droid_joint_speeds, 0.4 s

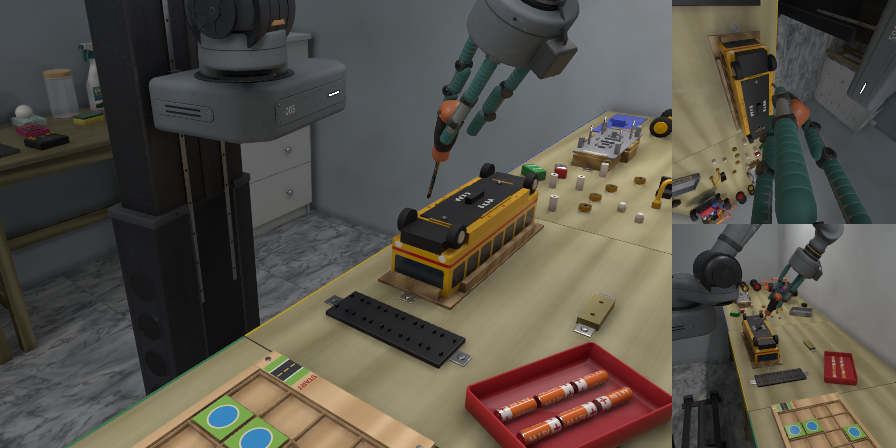R joints 51 -55 31 100 -5 93 24, 401 8 276, -45 34 -82, -80 -56 21, 37. Torso joints 820. Base. Camera 609 -688 461, -44 79 -42, 87 49 0

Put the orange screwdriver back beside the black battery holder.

[1.16, 0.08, 0.41, 0.46, 0.88, -0.36, -1.90, 1.00, 0.002, 0.000, 0.000, 0.000]
